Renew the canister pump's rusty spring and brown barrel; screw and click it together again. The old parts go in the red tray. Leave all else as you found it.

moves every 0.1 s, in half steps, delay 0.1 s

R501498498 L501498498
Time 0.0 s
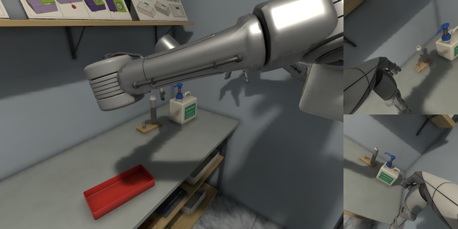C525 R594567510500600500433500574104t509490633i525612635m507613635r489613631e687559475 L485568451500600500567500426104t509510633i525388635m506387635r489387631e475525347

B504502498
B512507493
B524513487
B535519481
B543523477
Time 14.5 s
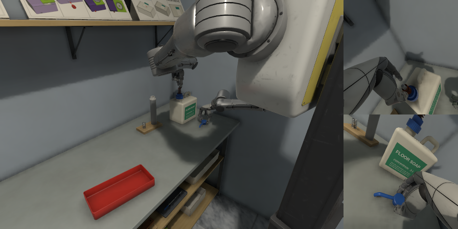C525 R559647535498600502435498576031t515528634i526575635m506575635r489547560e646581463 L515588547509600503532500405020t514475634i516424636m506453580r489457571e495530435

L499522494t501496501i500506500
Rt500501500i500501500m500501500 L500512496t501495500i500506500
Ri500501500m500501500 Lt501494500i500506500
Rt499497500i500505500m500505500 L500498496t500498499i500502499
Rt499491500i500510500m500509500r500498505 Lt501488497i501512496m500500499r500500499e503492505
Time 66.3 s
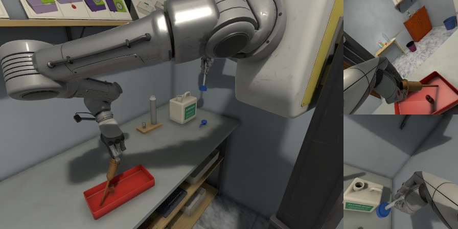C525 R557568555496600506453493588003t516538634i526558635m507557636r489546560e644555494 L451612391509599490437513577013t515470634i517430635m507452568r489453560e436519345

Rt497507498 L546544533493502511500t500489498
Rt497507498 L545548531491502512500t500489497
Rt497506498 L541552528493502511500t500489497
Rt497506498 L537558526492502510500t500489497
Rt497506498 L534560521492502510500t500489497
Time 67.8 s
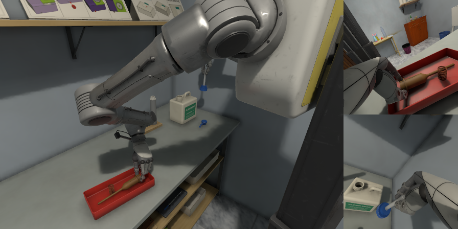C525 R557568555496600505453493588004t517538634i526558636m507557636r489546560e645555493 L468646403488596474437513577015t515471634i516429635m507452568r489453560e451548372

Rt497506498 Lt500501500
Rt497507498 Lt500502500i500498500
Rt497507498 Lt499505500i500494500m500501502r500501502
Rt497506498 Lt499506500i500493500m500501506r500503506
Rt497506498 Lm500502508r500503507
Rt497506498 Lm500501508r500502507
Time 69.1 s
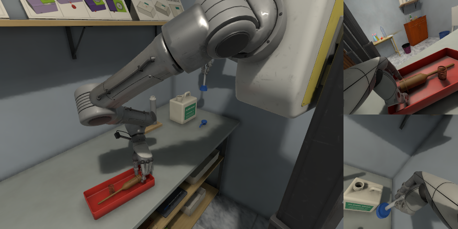C525 R557568555496600505453493588004t517538634i526558636m507557636r489546560e645555493 L468646403488596474437513577025t514478634i516421636m507453580r489457571e451548372

Rt497506498 L501460497
Rt497506498 L502434499
Rt497506498 L502414499
Rt497506498 L499400503
Rt497506498 L501396506
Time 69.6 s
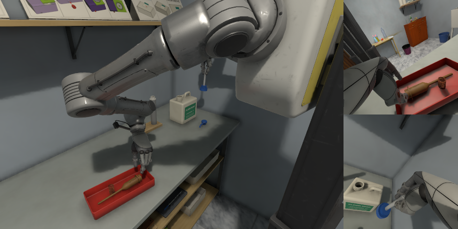C525 R557568555496600505453494588004t517538634i526558636m507557636r489546560e645555493 L468631403487596475437512577025t514478634i516421636m507453580r489457571e446540369

Rt497506498 L501408521503492501500
Rt497506498 L502430537506482501500t500499500
Rt497506498 L503450550511472503500
Rt497506498 L503466557514466503500
Rt497506498 L503476562515466505500e498486515
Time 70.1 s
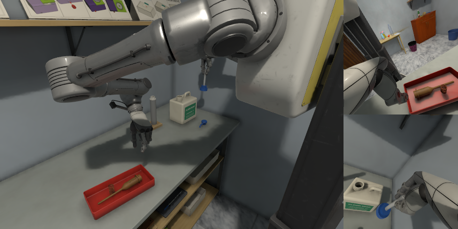C525 R557568555496600505453494588004t517538634i526558636m507557636r489546560e645555493 L469612413488597479427506568025t514478634i516421636m507453580r489457571e440529367

Rt497506498 L503480566515466505500
Rt497506498 L503480569518466506500
Rt497506498 L503480569518466506500
Rt497506498 L506480570517466504500
Rt497506498 L506482570517464504500
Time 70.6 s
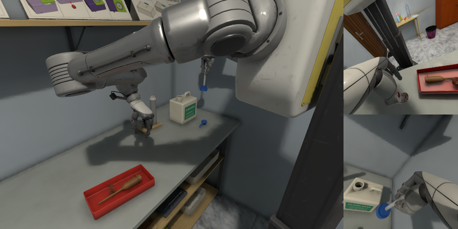C525 R557568555496600505453493588004t517538634i526558636m507557636r489546560e645555493 L469607431489599489409494542024t514478634i516421636m507453580r489457571e440527370

Rt497506498 L505484568518464506500
Rt497506498 L503482569518466506500
Rt497506498 L504482571518466506500
Rt497506498 L506482570518466506500
Rt497506498 L506482570518466506500
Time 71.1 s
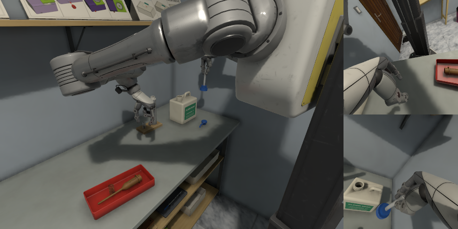C525 R557568555496600505453493588004t517538633i526558636m507557636r489546560e645555493 L470602451486599499401486509024t514478634i516421636m507453580r489457571e441527374

Rt497506498 L506480570519466507500e504500518
Rt497506498 L506482570519466507500e505500520
Rt497506498 L506482570519466507500
Rt497506499 L506482570518466506500
Rt497506499m499496498 L506482570518466506500
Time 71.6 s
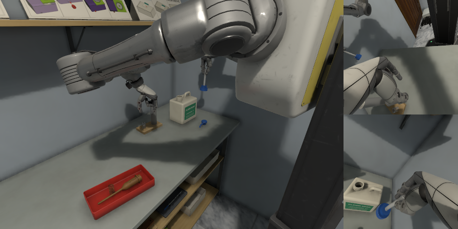C525 R557568555496600505453493588004t517538633i526558636m507557636r489546560e645555493 L471598470479597507405481476024t514478634i516421636m507453580r489457571e442527378

Rt497506498 L506482570519466507500
Rt497507498 L507482568519466507500
Rt497506498m500497499 L506482570519466507500
Rt497506498 L506484570519466507500
Rt497506498 L506484570519464507500
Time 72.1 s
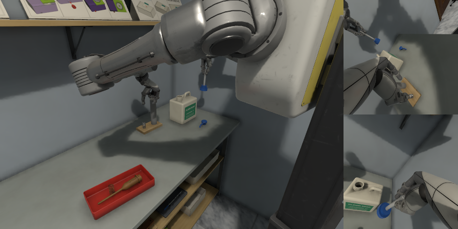C525 R557568555496600505453493588003t516538634i526558636m506557636r489546560e645555493 L471593490471595513418482445024t514478634i516421636m507453580r489457571e446531385

Rt497506498 L506482570519464507500
Rt497506498 L507482571519466507500
Rt497506498 L507482571519466507500
Rt497506498 L507482571519466507500
Rt497506498 L506482570519466507500
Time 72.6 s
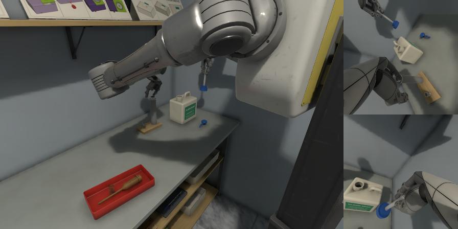C525 R557568555496600505453493588003t516538634i526558636m506557636r489546560e645555493 L472589509461591516441489420024t514478634i516421636m507453580r489457571e454537396

Rt497506498 L506484567519466507500
Rt497506498 L507486564517468508500
Rt497506498 L506496555514474508500
Rt497506498 L506510543511478507500
Rt497506498 L501524525508486505500
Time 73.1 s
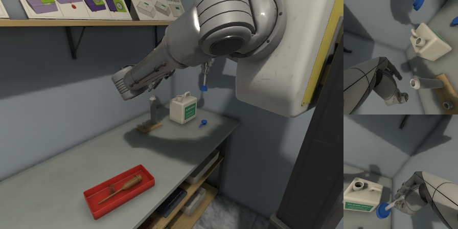C525 R558568555496600505453493588003t517538634i526558636m506557636r489546560e645555493 L473587526453587515466498406024t514478634i516421636m507453580r489457571e468543409

Rt497506498 L500532507
Rt497506498 L501526497504500502500
Rt497506498
Rt497506498 L500500496
Rt497506499
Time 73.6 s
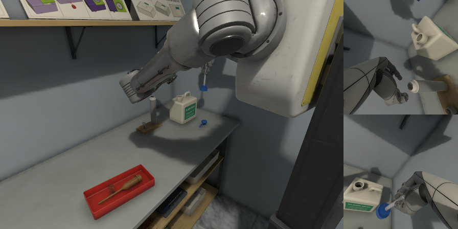C525 R557568555496600505453493588003t517538634i526558636m506557636r489546560e645555493 L473592529451586516470500405024t514478634i516421636m507453580r489457571e473547411

Rt497506499
Rt497506498
Rt497507498
Rt497506498 L497498495
Rt497506498
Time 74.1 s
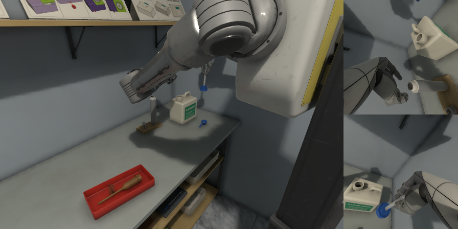C525 R558568555496600505453494588003t516538634i526558636m506557636r489546560e645555493 L473592529451585516469500405024t514478634i516421636m507453580r489457571e473547411

Rt497506498 L499498494
Rt497506498
Rt497506498
Rt497506498 L501502497
Rt497506498 L501516497
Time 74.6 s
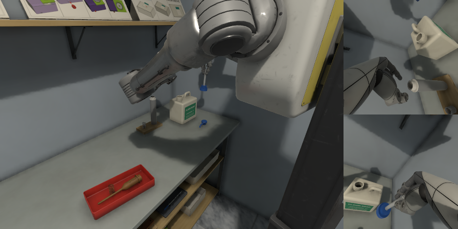C525 R558568555496600505453493588003t516538634i526558636m506557636r489546560e645555493 L473592528451585516470500405024t514478634i516421636m507453580r489457571e473547411

Rt497506498 L500528496
Rt497506498 L500532496
Rt497506498 L501528497500500500500t501497500i500503500
Rt497506498 L501520497t501495500i500505500
Rt497506498 L501512497i500505500
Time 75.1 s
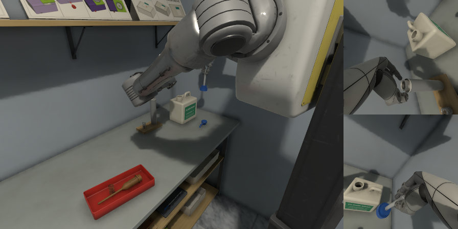C525 R558568555496600505453493588003t516538634i526558636m506557636r489546560e645555493 L473600529451586515470500405022t514476634i516422636m507453580r489457571e476550410

Rt497506498 Lt501496500i500505500
Rt497506498 L500500496t501496500i500505500
Rt497506498 Lt501496500i500505500
Rt497506498 Lt501496500i500503500
Rt497506498 Lt500498499i500504499
Rt497506498 Lt500494499i501508498m500500499r500500498
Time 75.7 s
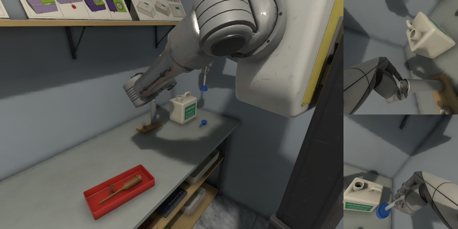C525 R558568555496600505453493588003t517538634i526558636m506557636r489546560e645555493 L473601529451586516470500405014t515470634i516428636m507453580r489457571e476550410

Rt497506498 Lt501490497i502512496m500500496r500500497
Rt497506499 L500490496t501489497r500500497
Rt497506499 L500470496t501488497i502512497m500500497r500500497
Rt497506498 L498446497t501488497m500500497r500500497
Rt497507498 L499420498t501489497i501511497m500500497r500500497e476462510
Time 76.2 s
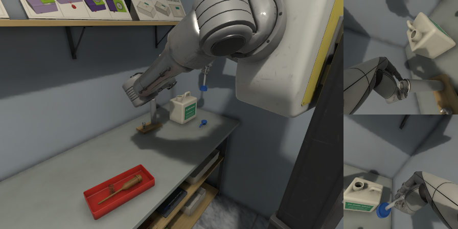C525 R558568555496600505453494588004t516538634i526558636m506557636r489546560e645555493 L473599528451586516470500405012t515470634i517430635m507453576r489457568e475550410

Rt497506498 L501402497t501489497m500500497r500499497e472452515
Rt497506498 L501392497t501489497m500500497r500499497
Rt497506498 L501388497t501488497m500500497r500499497
Rt497506498 L501390497t501488497m500500497r500499497
Rt497506498 L507400500499500498500t501488497m500499497
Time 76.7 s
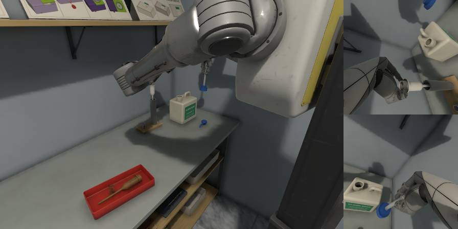C525 R558568555496600505453494588003t516538634i526558636m506557636r489546560e645555493 L473574529450585516469500405012t515470634i517430635m507453571r489456563e468539412

Rt497506498 L523414507499504498500t501488497r500499499
Rt497506498 L543434516500510500500t501488497m500499499r500498499
Rt497506498 L564462524498516501500t501488497
Rt497506498 L580484530498520501500t501488497
Rt497506498 L594494533500522500500t501488497
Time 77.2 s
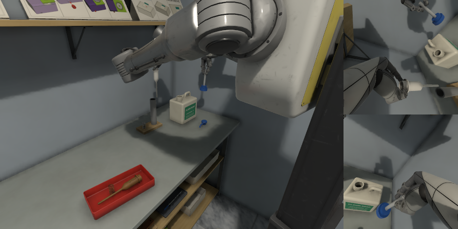C525 R558568555496600505453493588003t516538634i526558636m506557636r489546560e645555493 L481555532452586519463500407013t515470634i517430635m507452568r489453560e468529419

Rt497506498 L597496534502522499500t501488497e544486541
Rt497506498 L588498532502522499500t501488497
Rt497506498 L576498528502520499500t501488497
Rt497506498 L569500523502520499500t501488497
Rt497506498 L559500520502518499500t501488497
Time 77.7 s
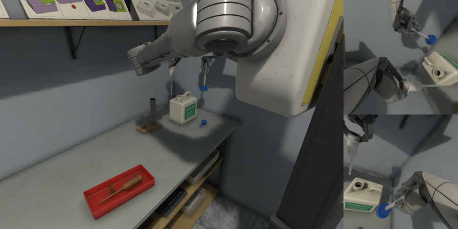C525 R558568555496600505453493588003t516538634i526558636m506557636r489546560e645555493 L505555542456586527446499416013t515470634i517430635m507452568r489453560e479526428

Rt497506498 L544504515500512500500t501488497
Rt497506498 L529504508t501488497
Rt497506499 L515500502t501488497
Rt497506499 L503498498502500499500t501488497
Rt497506498 Lt501488497
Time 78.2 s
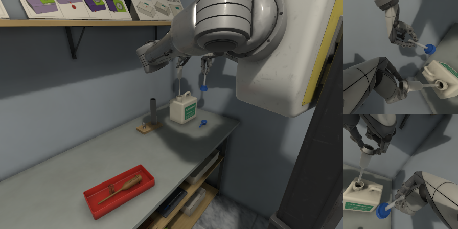C525 R558568555496600505453493588004t516538634i526558636m506557636r489546560e645555493 L516556547459586531439499421013t515470634i517430635m507452568r489453560e486525433

Rt497507498 Lt501488497
Rt497506498 Lt501488497
Rt497506498 Lt501488497
Rt497506498 Lt501488497
Rt497506498 Lt501488497
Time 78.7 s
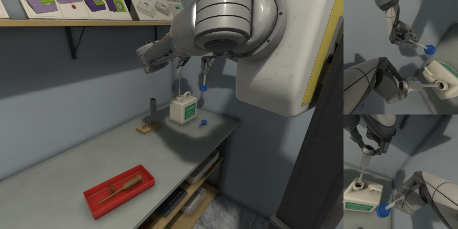C525 R558568555496600505453493588003t516538634i526558636m506557636r489546560e645555493 L516556547459586531439500421013t515470634i517430635m507452568r489453560e486525433

Rt497506498 Lt500488497
Rt497506498 L500504496t500488497
Rt497506498 L500520496t500488497
Rt497506498 L501542497t500488497
Rt497506498 L501564497t500488497
Rt497506498 L501578497t500488497
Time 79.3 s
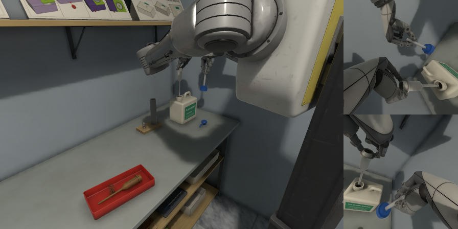C525 R558568555496600505453493588003t516538634i526558636m506557636r489546560e645555493 L516561547459586531439500421013t515470634i517430635m507452568r489453560e487528432

Rt497506498 L500582496t500488497
Rt497506498 L500576496t500488497
Rt497506498 L501566494t500488497
Rt497506498 L501558494t500488497
Rt497506498 L502554496t500488497
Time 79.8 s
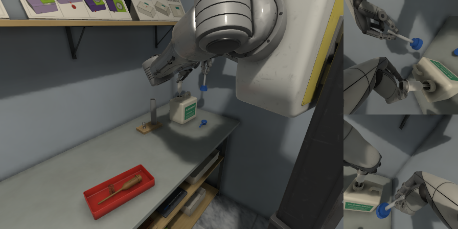C525 R558568555496600505453493588003t516538634i526558636m506557636r489546560e645555493 L516581547459586531439499421013t515470634i517430635m507452568r489453560e491538430

Rt497506499 L501552497t500488497
Rt497506499 L498552497t500488497
Rt497507498 L500550496t500488497
Rt497507498 L500546496t500488497
Rt497506498 L500536496t500488497
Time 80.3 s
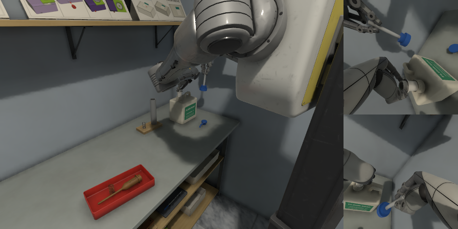C525 R558568555496600505453493588003t516538634i526558636m506557636r489546560e645555493 L516596547459586531439499421013t515470634i517430635m507452568r489453560e497544428

Rt497506498 L500524496t500488497
Rt497506498 L500516496t500493499i501507499
Rt497506498 Lt500499500i500501500
Rt497506498 L500500496t500501500i500499500
Rt497506498 L501498494
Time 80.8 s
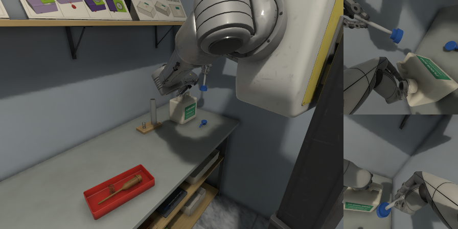C525 R558568555496600505453493588003t516538634i526558636m506557636r489546560e645555493 L516603547459586531439500421014t515471634i517429636m507452568r489453560e500546428

Rt497506498 Lt500501500i500499500
Rt497506498
Rt497506498 Lt499504500i500496500
Rt497506498 Lt499506500i500493500m500501505r500502504
Rt497506498 Lm500501506r500501505
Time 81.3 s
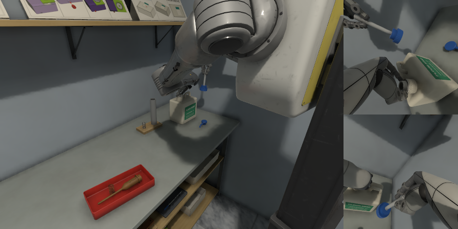C525 R558568555496600505453493588003t516538634i526558636m506557636r489546560e644555493 L516603547459586531439500421019t515474634i516426635m507452568r489453560e500546428

Rt497506498 Lm499500506r500501506
Rt497506498 Lm499500507r500501506
Rt497506498 Lr500501505
Rt497506498 Lm500500502r500502504
Rt497506498 Lm500500502
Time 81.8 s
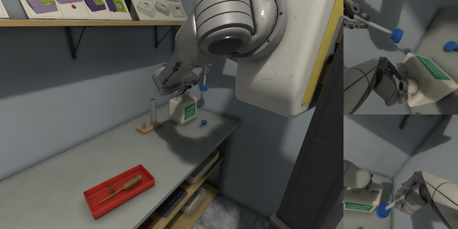C525 R558568555496600505453493588003t516538634i526558636m506557636r489546560e645555493 L516603547459586531439500421025t514478634i516421636m507453578r489456570e500546428

Rt497506498
Rt497506498
Rt497506498 L500490496
Rt497506498 L500470496
Rt497506498 L498450497e480474510
Rt497506499 L497438495
R492496495t497506499 L492440491499498498500
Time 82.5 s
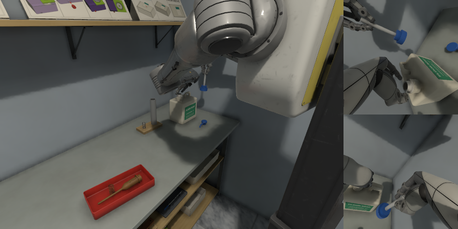C525 R558568555496600505453493588003t517538634i526558636m506557636r489546560e645555493 L516598547459586532439500421025t514478634i517421636m507453580r489457571e497544428

R474496493t497506498 L474456481499492494500
R452498487t497507498 L453476470497482492500t501497500i500503500
R430498482502500499500t497506498 L433494457497474488500
R416496479t497506498 L419504449497470483500t500499500i500501500
R411496478t497506498 L411506444497468483500t500499500i500501500
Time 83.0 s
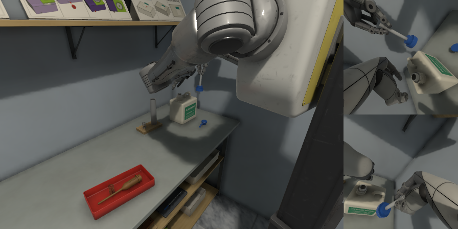C525 R549568553496600506453493588003t516538634i526558636m506557636r489546560e636555495 L507589541461588526448502414022t514476634i517422636m507453580r489457571e487544424

R412496479t497506498e425490509 L407506442495466484500t500495499i500505499m500500499r500500499
R417496481t497507498 L407506442494466483500t500498500i499502500m500500501r500500501
R425496481t497508497m500497498 L407506442494466483500t500496499i500504499m500499500r500499500
R430500482t497509497i499496498m500496498 L407506442497464483500t500501500i500499500m500500501r500500501
R438504484t497506498i500497499m500497499 L407508442497464483500
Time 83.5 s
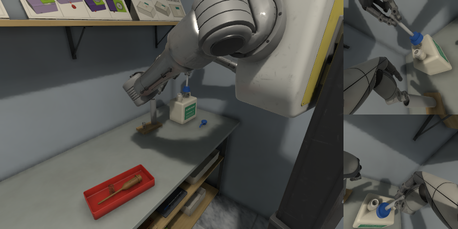C525 R526568549497600506453494588003t517538634i526558636m506557636r489546560e617553496 L483591526470595511477504403018t515473634i516425635m507453580r489457571e475550410

R455508488t497506498 L407510442495466484500e468504461
R473510491t497506498 L414512445494466483500e472502466
R490506495t497506498i499497499m500497498 L424520453496466482500e484506475
Rt497506498 L440538464496468486500e499512484
Rt497506498 L456564475496478490500
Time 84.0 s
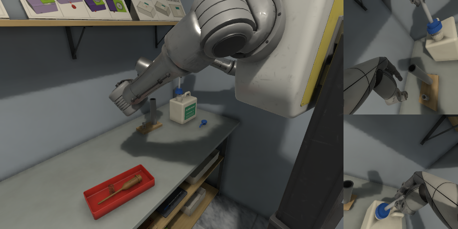C525 R515570547497600506453493588003t517538634i526558636m507557636r489546560e608553495 L460595512485599501509502400019t515474634i517424635m507453580r489457572e468553399

R504500500t497506499 L474588488498488497500
Rt497506499 L495600503500496500500
Rt497506498 L512602511
Rt497506498 L518594514
Rt497506498 L518578514
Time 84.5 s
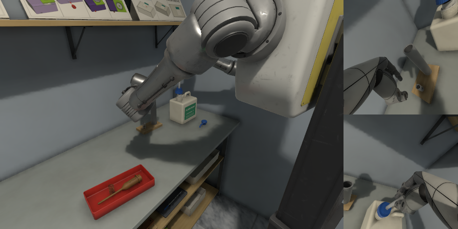C525 R516571547497600506453493588003t517538634i526558636m507557636r489546560e609553495 L455618510490599497520499402019t515474634i517424635m507453580r489457572e474559399

Rt497506498 L516556511
Rt497506498 L511536507
Rt497506498 L506516501
Rt497506498
Rt497506498
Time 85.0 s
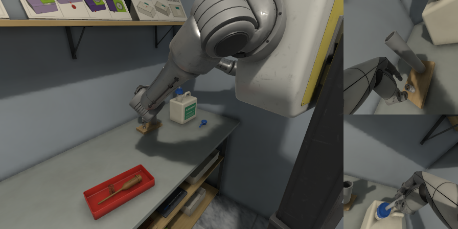C525 R516571547497600506453493588003t517538634i526558636m507557636r489546560e609553495 L458632513489599497520499402019t515474634i517424635m507453580r489457572e482561405

Rt497506498
Rt497506498
Rt497506498
Rt497506498 L503496498
Rt497506498
Rt497506498
Rt497506498
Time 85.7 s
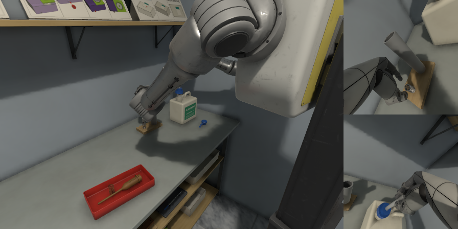C525 R516571547497600506453493588003t517538634i526558636m507557636r489546560e609553495 L458632513489599498520500402019t515474634i517424635m507453580r489457572e483561405

Rt497506498 L502498499
Rt497506498
R501498497504500500500t497506498
R501498497510500496500t497506498
R501508497t497506498
R500520496t497506498
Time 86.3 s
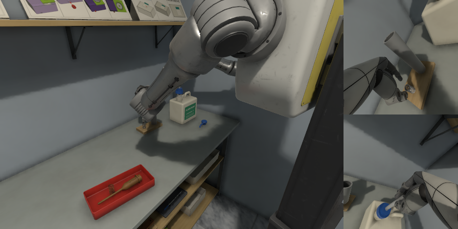C525 R516571547498600509453491588003t517538634i526558636m507557636r489546560e609553495 L458632514489599498520500402019t515474634i517424635m507453580r489457572e483561405

R501528497t497506498
R502528499t497506498
R503528498t497506498
R502530496t497506499
R501538497t497506498
